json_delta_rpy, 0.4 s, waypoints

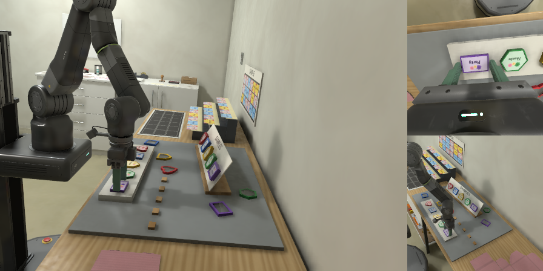R 387 -276 52, 0 0 -100, 0 100 0, 64. Base. Camera 597 -1148 487, 3 96 -29, 99 0 10

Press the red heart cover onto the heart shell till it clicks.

{"arm": {"position": {"x": 10.4, "y": 16.9, "z": 16.9}, "rotation": {"roll": 0.1, "pitch": 0.1, "yaw": -1.5}, "grip": 0.67}, "base": {"forward": 0.0, "left": -0.2, "turn_left": 0.0}}
